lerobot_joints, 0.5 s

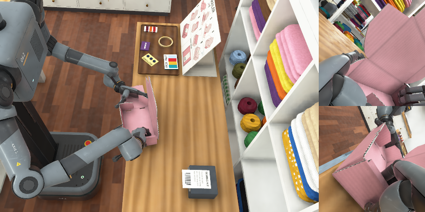R joints 18 49 -36 103 78 -52 -82, 539 -160 860, 43 8 -90, -19 98 0, 4, tips 17 39 121, 25 59 123, 6 61 123, -14 62 122. L joints -11 14 -16 94 113 -32 -19, 482 30 866, 15 -99 -7, -99 -15 -3, 96, tips 16 37 106, 32 -131 106, 6 -131 107, -20 -130 104. Torso joints 745. Base. Camera 552 -704 1991, 4 55 -83, 100 1 5
{"right_j1.pos": 17.9, "right_j2.pos": 48.9, "right_j3.pos": -35.6, "right_j4.pos": 103.0, "right_j5.pos": 78.2, "right_j6.pos": -52.2, "right_j7.pos": -81.6, "right_grip.pos": 4, "right_thumb_x.pos": 16.8, "right_thumb_y.pos": 39.4, "right_thumb_z.pos": 120.7, "right_index_x.pos": 24.7, "right_index_y.pos": 59.3, "right_index_z.pos": 122.9, "right_middle_x.pos": 5.6, "right_middle_y.pos": 60.7, "right_middle_z.pos": 122.7, "right_ring_x.pos": -13.9, "right_ring_y.pos": 61.9, "right_ring_z.pos": 121.7, "left_j1.pos": -10.8, "left_j2.pos": 14.0, "left_j3.pos": -15.5, "left_j4.pos": 93.9, "left_j5.pos": 113.1, "left_j6.pos": -32.0, "left_j7.pos": -19.1, "left_grip.pos": 100, "left_thumb_x.pos": 16.2, "left_thumb_y.pos": 37.1, "left_thumb_z.pos": 106.0, "left_index_x.pos": 31.9, "left_index_y.pos": -130.7, "left_index_z.pos": 105.6, "left_middle_x.pos": 5.6, "left_middle_y.pos": -130.9, "left_middle_z.pos": 107.0, "left_ring_x.pos": -20.4, "left_ring_y.pos": -129.9, "left_ring_z.pos": 103.9, "t1.pos": 744.8, "forward.pos": 0.0, "left.pos": 0.0, "turn_left.pos": 0.0}

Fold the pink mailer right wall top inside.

{"right_j1.pos": 18.2, "right_j2.pos": 48.6, "right_j3.pos": -35.7, "right_j4.pos": 102.9, "right_j5.pos": 78.3, "right_j6.pos": -52.4, "right_j7.pos": -81.5, "right_grip.pos": 8, "right_thumb_x.pos": 16.7, "right_thumb_y.pos": 37.5, "right_thumb_z.pos": 121.3, "right_index_x.pos": 24.6, "right_index_y.pos": 61.0, "right_index_z.pos": 122.8, "right_middle_x.pos": 5.6, "right_middle_y.pos": 62.0, "right_middle_z.pos": 123.0, "right_ring_x.pos": -13.8, "right_ring_y.pos": 64.0, "right_ring_z.pos": 121.4, "left_j1.pos": -10.3, "left_j2.pos": 11.9, "left_j3.pos": -13.9, "left_j4.pos": 90.8, "left_j5.pos": 115.3, "left_j6.pos": -35.1, "left_j7.pos": -21.6, "left_grip.pos": 100, "left_thumb_x.pos": 18.2, "left_thumb_y.pos": 37.1, "left_thumb_z.pos": 106.0, "left_index_x.pos": 30.9, "left_index_y.pos": -127.6, "left_index_z.pos": 108.6, "left_middle_x.pos": 5.6, "left_middle_y.pos": -131.0, "left_middle_z.pos": 106.9, "left_ring_x.pos": -20.1, "left_ring_y.pos": -130.5, "left_ring_z.pos": 104.0, "t1.pos": 744.3, "forward.pos": 0.0, "left.pos": 0.0, "turn_left.pos": 0.0}
